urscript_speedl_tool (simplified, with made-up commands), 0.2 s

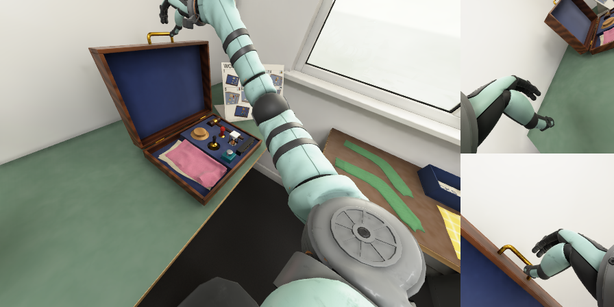R -181 99 624, -52 77 36, -63 -63 45, 28, tips 12 19 105, 18 59 105, 3 60 105. L -449 244 7, -9 97 25, 32 26 -91, 49, tips 12 -8 105, 18 -70 105, 3 -70 105. Base. Head -41 35. Camera 505, 12 71 70, 99 -16 0

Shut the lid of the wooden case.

right: speedl(in_tool([0.015, 0.050, 0.097, -0.03, 0.00, -0.03]), a=5)
right: rq_move(166)
right: set_thumb([0.000, 0.000, 0.000])
right: set_index([0.000, 0.000, 0.000])
right: set_middle([0.000, 0.000, 0.000])
left: speedl(in_tool([-0.002, 0.002, 0.000, 0.00, 0.00, 0.00]), a=5)
left: rq_move(102)
left: set_thumb([0.000, 0.000, 0.000])
left: set_index([0.000, 0.000, 0.000])
left: set_middle([0.000, 0.000, 0.000])
set_base([0.000, 0.000, 0.00])
set_head([0.00, 0.00])
